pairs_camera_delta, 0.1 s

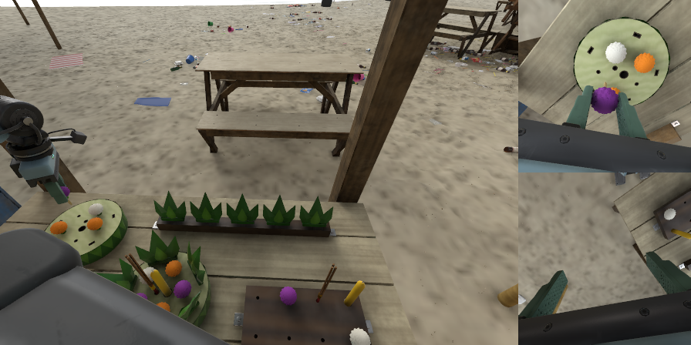R 397 159 168, 0 74 67, -92 -26 28, 110. L -498 53 568, -8 78 62, 53 56 -64, 33. Base. Head 23 42. Camera 567, 0 -74 -67

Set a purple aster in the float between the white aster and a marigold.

R: position x=+0 y=+0 z=+1 | L: position x=-13 y=+19 z=+23 rotation rx=+0.4 ry=-0.5 rz=-0.1 grip=-3
